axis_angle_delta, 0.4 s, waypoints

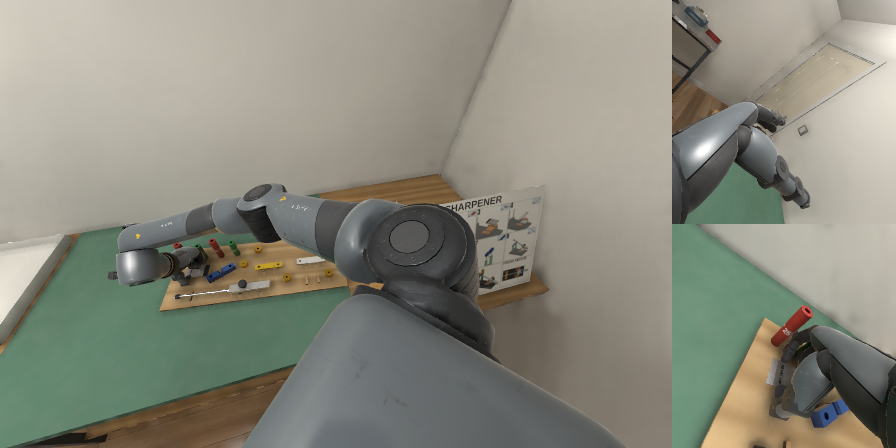R 674 -124 848, 0 1 -100, 53 -85 0, 20, tips 17 20 108, 26 69 109, 6 44 68, -13 41 61. L 485 278 1347, 75 -67 -2, -66 -74 11, 96, tips 17 13 122, 29 -106 123, 6 -107 125, -18 -107 121. Base. Head -57 48. Camera 93 -66 1477, 37 -56 -74, -83 -55 0

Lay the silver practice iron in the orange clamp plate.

right position: 0.0 0.0 0.2; rotation: 0.22 0.67 0.71 0.4; gripper: 0.6; thumb: 0.1 0.7 -0.3; index: -0.1 -0.9 -0.4; middle: 0.0 0.0 -0.4; ring: 0.0 0.1 -0.3
left position: 0.1 0.0 0.0
base: 0.0 0.0 -0.1
head: 0.1 0.0
